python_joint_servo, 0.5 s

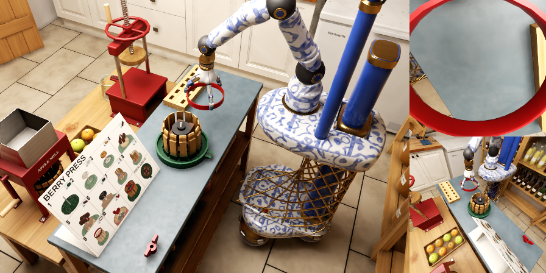R joints -44 26 -31 115 18 43 52, 449 129 166, 1 -1 -100, 66 -75 1, 142, tips 0 -88 142, 78 44 142, -77 44 142. Torso joints 579. Base. Camera -34 1184 1164, 28 -61 -74, -90 -43 1
arm.servo_j([-0.776, 0.452, -0.539, 2.016, 0.321, 0.745, 0.900])
arm.gripper.move(0.142)
arm.move_thumb(0.000, -0.088, 0.142)
arm.move_index(0.078, 0.044, 0.142)
arm.move_middle(-0.077, 0.044, 0.142)
torso.move(0.579)
base.move(0.000, 0.000, 0.000)

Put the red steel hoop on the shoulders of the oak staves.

arm.servo_j([-0.897, 0.541, -0.426, 1.688, 0.255, 0.958, 0.923])
arm.move_thumb(0.000, -0.059, 0.150)
arm.move_index(0.034, 0.021, 0.151)
arm.move_middle(-0.034, 0.021, 0.151)
